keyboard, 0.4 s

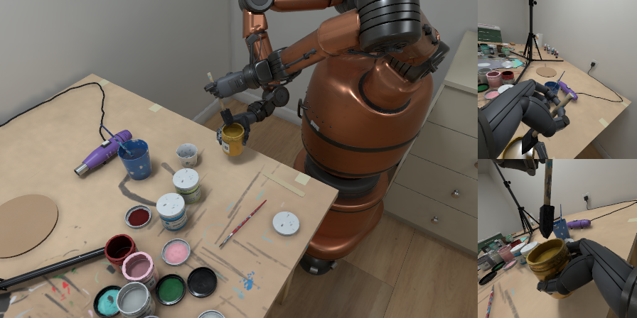R -20 701 721, -18 30 -94, -98 -1 18, 57, tips 13 4 104, 17 73 105, 3 75 105, -11 76 102. L -77 540 777, -58 53 62, 71 -5 70, 1, tips 15 -28 90, 16 -45 91, 5 -38 53, -9 -36 47. Camera 784, 0 74 68, 100 0 0

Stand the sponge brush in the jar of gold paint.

R> d1 s1 x15 L> d14 f33 s11 k1 l1 x1
